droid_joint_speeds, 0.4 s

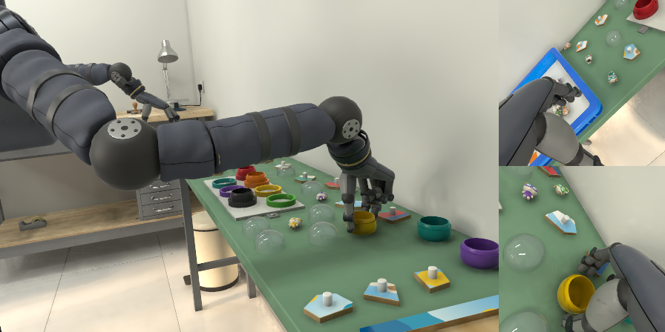R joints 30 56 -18 70 75 -61 -31, 579 -502 25, 0 0 -100, 94 34 0, 64, tips 15 7 124, 24 86 125, 6 87 125, -10 40 66, -21 39 60. L joints 68 82 -74 122 73 -52 19, 470 309 135, 0 0 -100, -91 42 0, 96, tips 15 12 123, 21 -106 124, 4 -106 125, -13 -107 122, -28 -104 102. Torso joints 666. Base. Camera 63 -1027 301, 47 85 -22, 86 -50 -8

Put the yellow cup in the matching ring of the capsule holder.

[0.00, 0.00, 0.00, 0.00, 0.00, 0.00, 0.00, 0.44, 0.000, 0.013, 0.000, -0.001, -0.014, 0.000, 0.001, -0.013, 0.000, 0.000, 0.000, 0.000, 0.000, 0.000, 0.000, 0.00, 0.00, 0.00, 0.00, 0.00, 0.00, 0.00, 0.00, 0.000, 0.000, 0.000, 0.000, 0.000, 0.000, 0.000, 0.000, 0.000, 0.000, 0.000, 0.000, 0.000, 0.000, 0.000, 0.000, 0.000, 0.000, 0.000]
